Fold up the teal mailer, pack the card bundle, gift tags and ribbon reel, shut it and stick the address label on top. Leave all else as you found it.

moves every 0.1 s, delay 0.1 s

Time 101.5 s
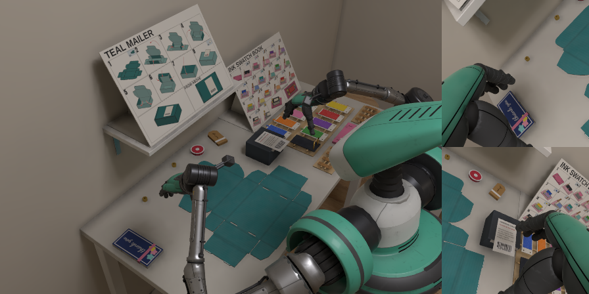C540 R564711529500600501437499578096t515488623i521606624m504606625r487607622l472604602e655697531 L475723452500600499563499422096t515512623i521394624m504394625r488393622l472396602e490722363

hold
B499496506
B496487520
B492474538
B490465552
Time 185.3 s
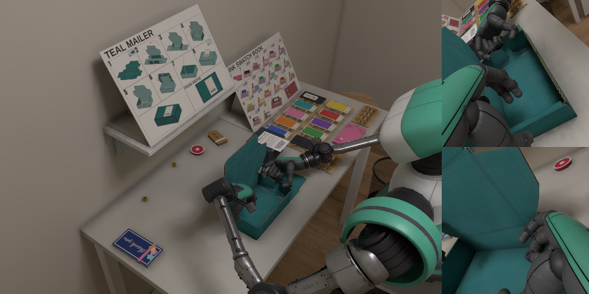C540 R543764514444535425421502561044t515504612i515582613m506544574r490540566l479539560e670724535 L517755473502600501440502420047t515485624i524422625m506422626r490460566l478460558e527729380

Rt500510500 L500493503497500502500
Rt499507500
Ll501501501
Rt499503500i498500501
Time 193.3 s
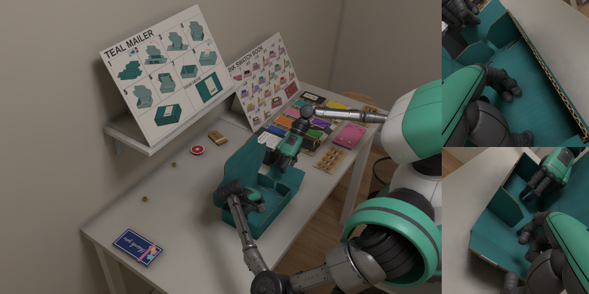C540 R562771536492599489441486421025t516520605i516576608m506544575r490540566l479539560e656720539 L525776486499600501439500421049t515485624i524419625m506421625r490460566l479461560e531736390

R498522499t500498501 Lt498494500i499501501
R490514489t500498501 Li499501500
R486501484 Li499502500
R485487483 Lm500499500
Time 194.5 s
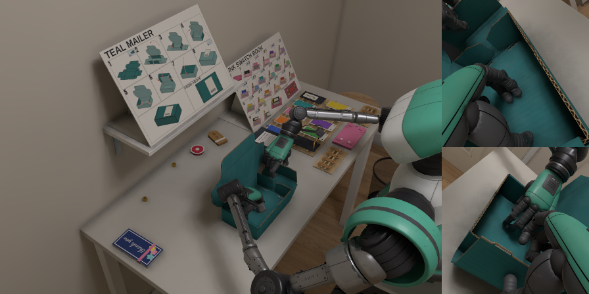C540 R546757515491599489441486421028t516517607i516576608m506544575r490540566l479539560e644719539 L525776486500600501439501421049t515485625i524421626m506422625r490460566l479461560e531736390

R478499474487500509500
R480507477485500510500
R482518479486501510500t500502499e497520487 Li500504500
R484523482489501508500
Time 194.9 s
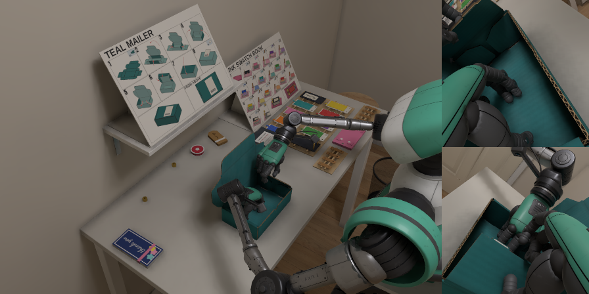C540 R538756504479594472444465425027t516518606i516576608m506544575r490540566l478539560e641726534 L525776486500600500439500421049t514485625i524421625m506421625r490460566l479461560e531736390

R490519489 Lt500493499i500505500
R496508497 Li499505500
R503489508t500499500
R510472517 Li499506500
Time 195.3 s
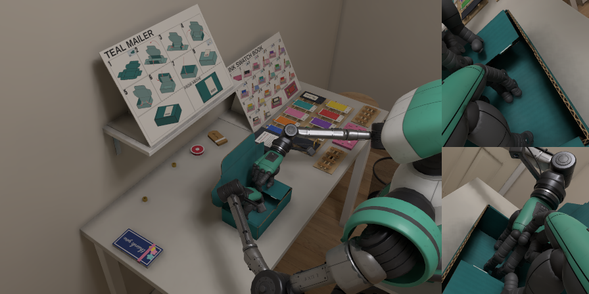C540 R535760500474590466446457428026t516519606i516576608m506544575r490540566l478539560e640728533 L525776486500600501439500421049t515485624i524420625m506421625r490460566l479461560e531735390

R516467525
R519471529499500500500t500499500 Lt500493500
R522480533
R523488536 Li499507499
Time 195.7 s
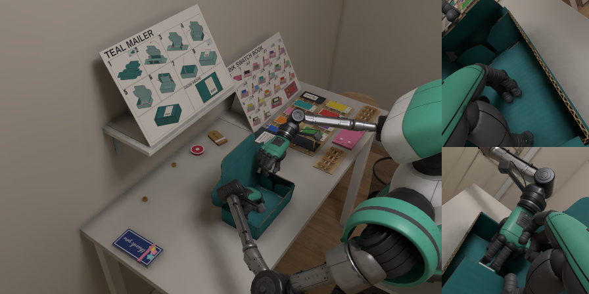C540 R543746511473590466446456428027t516518606i516576608m506544575r490540566l478539560e648723537 L525776486500600501439501421049t515485624i524421626m506421625r490460566l479461560e531735390

R522496534e519490506
R519500529
R513502521
R508502515
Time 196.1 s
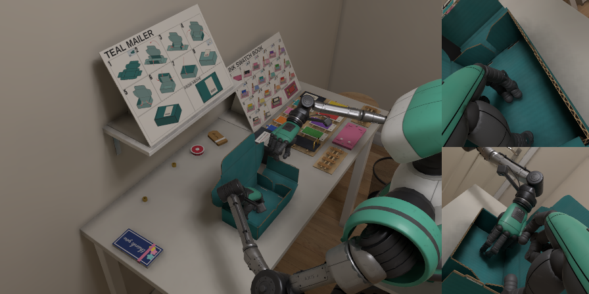C540 R551745522473590465446456428027t516518606i516576608m506544575r490540566l478539560e654720539 L525776486499600500439500421047t515485624i523424625m506421625r490460566l479461560e531735390

R503501508 Li500503501
Lm500501501
Li500502501
Li500501500
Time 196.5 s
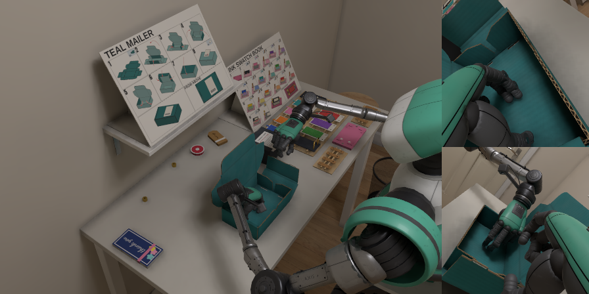C540 R553745525474590465446456428027t516518606i516576608m506544575r490540566l478539560e655720539 L525776486500600501439500421047t515485624i524424626m506421625r490460566l479461560e531735390

Lt500492500
Rt501498504i500504506m500500504 Li499500500
Rt504491512i501513514m499505522 Li500499500
Rt500481517i502523516m498528543
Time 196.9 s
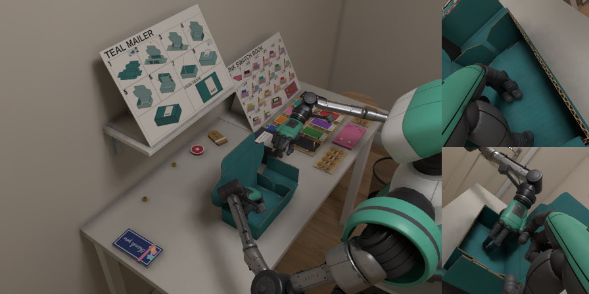C540 R553745525474590465446456428033t517515611i516581614m507543581r490540566l478539560e655720539 L525776486499600500439500421047t515485625i523424625m506421625r490460566l479461560e531735390

Rt498476513i504524510m498552544
Rt498479506i505513504m500555529 Lt499493499i500499500
Ri505503501m503535508
Rt499495499i504501500m502518500 Li500498500
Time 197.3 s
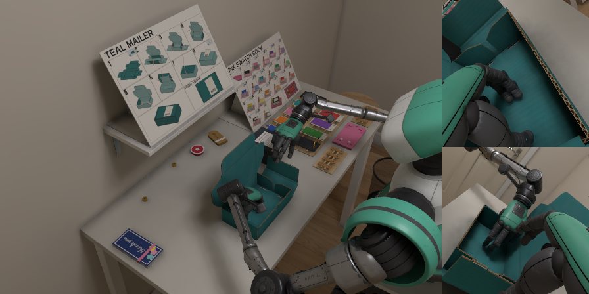C540 R553745525474590465446456428096t516489623i522603625m506600626r490540566l478539560e655720539 L525776486499600500439500421047t515484624i524423625m506421625r490460566l479461560e531735390

hold
Rt499503501i501500500m501500500 Lm500502500
R501502505499501501500t500509501i500493501m500490500 Li500497500
R506504509497504502500t500511501i500488501m500487500 Lt499494499
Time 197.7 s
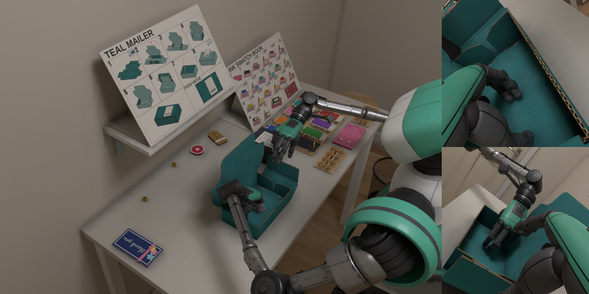C540 R553745525473590465446456428096t515492624i524603625m507602625r490540566l478539560e656720539 L525776486499600501439500421047t515484624i524423625m506420625r490460566l479461560e531735390

R509505512496506503500t500513500i500488500m500488500 Li500497501
R509505513496506503500t500511500i500490499m500488500 Lm500503501
R509505513497506503500t500512500i500490500m500488500 Lm500503501
R509505513496506503500t500514500i500488500m500488500 Lt499494500i500496501
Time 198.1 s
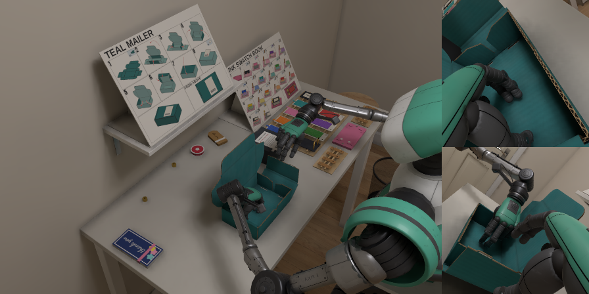C540 R557747530466587463442450436065t515506624i523588625m506586625r490540566l478539560e663720538 L525776486500600501439501421046t515484624i524424625m506421625r490460566l479461560e531735390

R509505513496506503500t500502500i500496500m500497500 Li500495501m500503501
R508506512496507503500t500510499i500495499m500496499r500500499l500500499 Lt499495500
R507508511497507503500t499500500i500498500m500498500r499500500l501500500
R506509510496506504500t500503500i500495500m500495500e514499497 Li500494500
